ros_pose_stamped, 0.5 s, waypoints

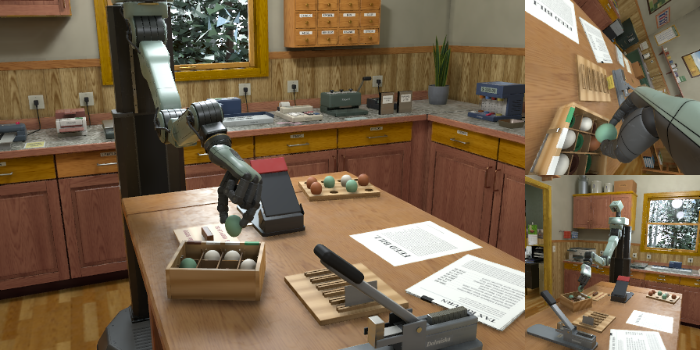R 864 57 157, 28 -32 -91, 76 65 1, 18, tips 20 30 149, 20 80 150, 8 54 76, -14 52 67. Base. Camera 1932 -252 574, -91 32 -27, 34 94 -2
pose: {position: {x: 0.8644, y: 0.0571, z: 0.1565}, orientation: {x: 0.412, y: 0.885, z: -0.086, w: 0.198}}
gripper: {position: 0.0183}
thumb: {thumb_x: 0.0196, thumb_y: 0.0299, thumb_z: 0.1486}
index: {index_x: 0.0201, index_y: 0.0804, index_z: 0.1502}
middle: {middle_x: 0.0082, middle_y: 0.0543, middle_z: 0.0758}
ring: {ring_x: -0.0138, ring_y: 0.0517, ring_z: 0.0671}
base: {forward: 0.0000, left: 0.0000, turn_left: 0.000}

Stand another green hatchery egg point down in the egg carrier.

pose: {position: {x: 0.8965, y: -0.0246, z: 0.1325}, orientation: {x: 0.425, y: 0.878, z: -0.087, w: 0.200}}
gripper: {position: 0.0029}
thumb: {thumb_x: 0.0214, thumb_y: 0.0497, thumb_z: 0.1435}
index: {index_x: 0.0236, index_y: 0.0607, index_z: 0.1442}
middle: {middle_x: 0.0082, middle_y: 0.0533, middle_z: 0.0766}
ring: {ring_x: -0.0138, ring_y: 0.0507, ring_z: 0.0680}
